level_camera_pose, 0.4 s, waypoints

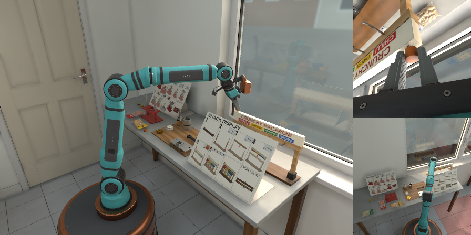R 326 501 1204, 41 91 5, -12 0 99, 19. Base. Camera 779, -1 42 91, 100 2 0
R582625551541591505488500599019 B500500500

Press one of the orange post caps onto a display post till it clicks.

R582626551541591506487499599000
